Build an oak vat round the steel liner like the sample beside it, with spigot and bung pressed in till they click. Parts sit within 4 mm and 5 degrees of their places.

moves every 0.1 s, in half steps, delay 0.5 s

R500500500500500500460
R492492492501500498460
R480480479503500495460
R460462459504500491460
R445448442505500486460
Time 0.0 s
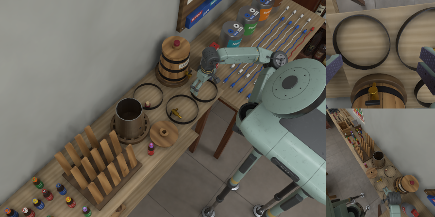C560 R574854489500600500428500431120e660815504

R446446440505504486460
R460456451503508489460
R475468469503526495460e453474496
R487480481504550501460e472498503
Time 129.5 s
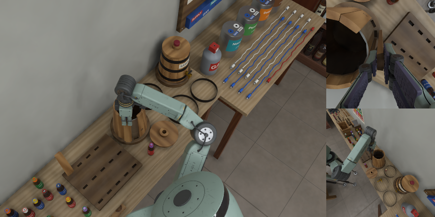C560 R480823420499600492498492400009e558794392

R500516500
R501516502
R502510499
hold
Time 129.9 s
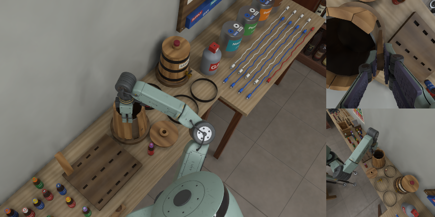C560 R480826423500600492497492400009e558795393

R500500500
hold
R500500500500500500517
R500500500
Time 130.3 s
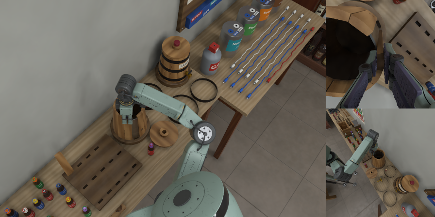C560 R480828423499600492497492400009e559796394

hold
hold
hold
hold
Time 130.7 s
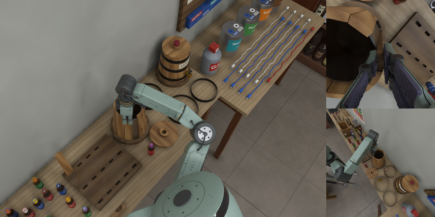C560 R480829423500600492497492400009e559797394

R500496500
R501480502
R498464501
R489458497
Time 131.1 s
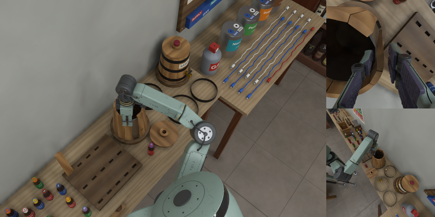C560 R480829423499600492497492400027e559797393

R474464488500494500500
R446478469500480500500
R419492452498464501500
R399500440498452501500e418502526
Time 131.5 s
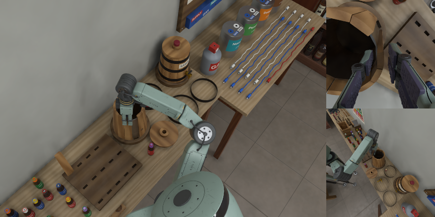C560 R480826423499600492497492400027e559796393

R394504438498448501500e407506525
R390506432498444501500e400508521
R390506432498446501500e395506512
R391504434498448501500e391506505
